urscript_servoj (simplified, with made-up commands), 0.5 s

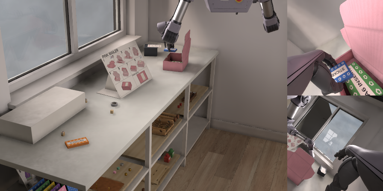R joints 20 24 116 92 -86 -42, 479 -142 1217, 10 56 -82, 14 81 57, 96, tips 15 -12 123, 26 106 124, 5 107 126, -16 107 121, -40 102 103. L joints -13 22 108 37 -60 -15, 402 311 916, -4 -12 -99, -94 34 0, 52, tips 15 -17 125, 24 -83 125, 5 -84 125, -14 -85 122, -35 -79 109. Torso joints 706. Base. Camera -2459 552 1793, 91 -1 -41, -1 -100 1
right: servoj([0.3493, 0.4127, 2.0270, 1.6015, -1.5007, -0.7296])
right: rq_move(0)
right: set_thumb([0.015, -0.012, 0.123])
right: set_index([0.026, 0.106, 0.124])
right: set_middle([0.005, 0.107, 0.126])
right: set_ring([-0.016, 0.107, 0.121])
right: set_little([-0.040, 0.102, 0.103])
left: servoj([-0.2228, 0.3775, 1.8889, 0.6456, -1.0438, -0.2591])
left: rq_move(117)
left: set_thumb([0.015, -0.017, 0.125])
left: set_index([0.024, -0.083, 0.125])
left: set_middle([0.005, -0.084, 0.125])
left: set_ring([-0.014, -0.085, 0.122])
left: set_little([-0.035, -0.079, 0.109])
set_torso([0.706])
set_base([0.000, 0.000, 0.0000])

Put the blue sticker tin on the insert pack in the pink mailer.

right: servoj([0.3479, 0.4132, 2.0285, 1.6013, -1.4992, -0.7296])
right: rq_move(1)
right: set_index([0.025, 0.106, 0.125])
right: set_ring([-0.016, 0.106, 0.121])
right: set_little([-0.040, 0.102, 0.104])
left: servoj([-0.2234, 0.3780, 1.8898, 0.6449, -1.0445, -0.2585])
left: rq_move(156)
left: set_thumb([0.018, -0.049, 0.115])
left: set_index([0.022, -0.063, 0.122])
left: set_middle([0.005, -0.074, 0.124])
left: set_ring([-0.014, -0.079, 0.122])
set_base([0.053, -0.015, 0.0360])
